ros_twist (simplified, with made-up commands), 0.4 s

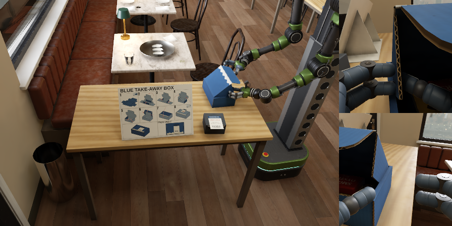R 502 -160 121, 99 14 -6, 15 -97 18, 46, tips 0 -32 129, 12 31 131, -12 31 130. L 580 106 108, 99 -13 -5, -14 -98 -15, 0, tips 0 9 128, 12 -8 129, -12 -6 128. Base. Camera 1271 1470 1173, -17 -74 -65, -98 20 3

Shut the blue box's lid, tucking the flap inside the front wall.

right_twist: {linear: {x: -0.006, y: -0.022, z: 0.152}, angular: {x: -0.97, y: 0.41, z: 0.37}}
right_gripper: {position: 0.047}
right_thumb: {thumb_x: 0.000, thumb_y: 0.000, thumb_z: 0.000}
right_index: {index_x: 0.000, index_y: 0.000, index_z: 0.000}
right_middle: {middle_x: 0.000, middle_y: 0.000, middle_z: 0.000}
left_twist: {linear: {x: 0.000, y: 0.000, z: 0.000}, angular: {x: 0.00, y: 0.00, z: 0.00}}
left_gripper: {position: 0.000}
left_thumb: {thumb_x: 0.000, thumb_y: 0.000, thumb_z: 0.000}
left_index: {index_x: 0.000, index_y: 0.000, index_z: 0.000}
left_middle: {middle_x: 0.000, middle_y: -0.003, middle_z: 0.003}
cmd_vel: {linear: {x: 0.000, y: 0.000}, angular: {z: 0.000}}
